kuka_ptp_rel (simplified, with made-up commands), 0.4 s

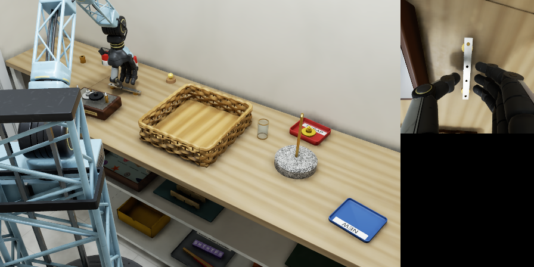R joints 2 45 -9 92 9 42 14, 791 -106 851, 3 -2 -100, 88 -48 4, 31, tips 0 -28 175, 30 26 178, 0 26 178, -30 26 178. Torso joints 468. Base. Camera -989 -424 1887, 80 -1 -60, -3 -100 -2

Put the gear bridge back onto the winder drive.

PTP_REL {A1 0.14, A2 1.35, A3 0.23, A4 -0.05, A5 0.19, A6 -1.31, A7 -0.10}
GRIP(22.2)
SET_thumb({thumb_x 0.0, thumb_y 4.5, thumb_z -0.1})
SET_index({index_x 0.0, index_y -4.5, index_z 0.0})
SET_middle({middle_x 0.0, middle_y -4.9, middle_z 0.1})
SET_ring({ring_x 0.0, ring_y -4.7, ring_z 0.0})
